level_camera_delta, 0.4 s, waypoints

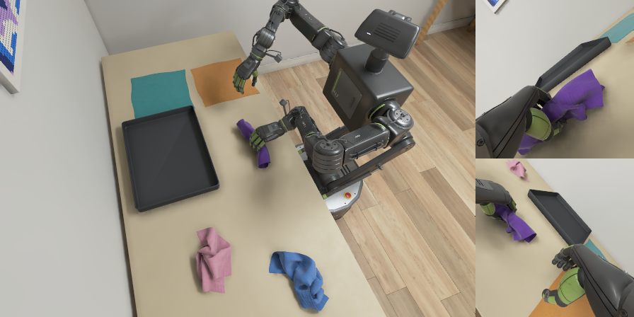R 49 946 959, 1 100 -1, -77 0 -63, 54, tips 15 13 124, 21 82 125, 4 82 125, -13 82 122, -27 84 109. L 84 1032 710, -40 91 -13, 85 42 30, 14, tips 16 -33 123, 21 -63 125, 4 -62 125, -13 -59 122, -28 -60 110. Base. Camera 1835, 0 85 52, 100 0 0

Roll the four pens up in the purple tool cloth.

R500500500500500500501t500500500i499500500m500500500r500500500l500500500 L506498502505500487520t499512501i499492500m500490500r501488499l501488500 B500500500
